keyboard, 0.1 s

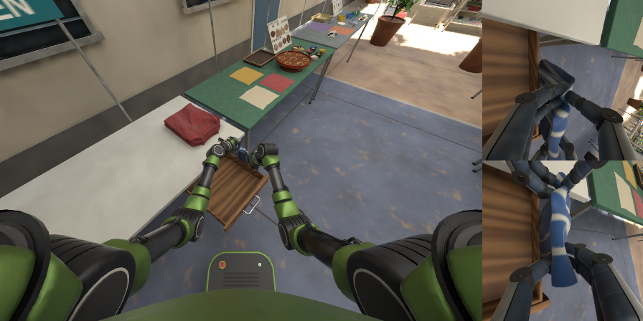R 69 775 562, -7 72 70, 51 -57 64, 0, tips 0 -9 146, 12 8 148, -12 8 147. L -18 766 627, 32 82 48, 51 -57 64, 0, tips 0 11 142, 12 -2 145, -12 -6 146. Base. Head 0 55. Camera 1632, 0 82 57, 100 0 0

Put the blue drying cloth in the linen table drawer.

R> a7 f6 s8 L> a6 f6 s8
